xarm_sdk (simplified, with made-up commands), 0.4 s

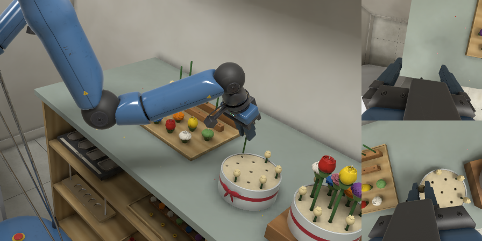R 522 -511 155, 49 -5 -87, -9 -100 1, 17. L 400 238 194, 41 3 -91, -2 -100 -4, 94. Base. Camera -297 -1005 739, 63 58 -52, 71 -70 8
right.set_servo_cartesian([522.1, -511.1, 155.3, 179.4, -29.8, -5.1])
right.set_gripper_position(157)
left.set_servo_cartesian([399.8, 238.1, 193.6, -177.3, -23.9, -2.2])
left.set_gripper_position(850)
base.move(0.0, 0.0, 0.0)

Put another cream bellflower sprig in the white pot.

right.set_servo_cartesian([521.0, -510.2, 145.1, 178.8, -30.9, -4.7])
right.set_gripper_position(3)
left.set_servo_cartesian([399.7, 238.0, 193.7, -177.3, -23.9, -2.2])
base.move(-0.1, -0.1, 0.0)
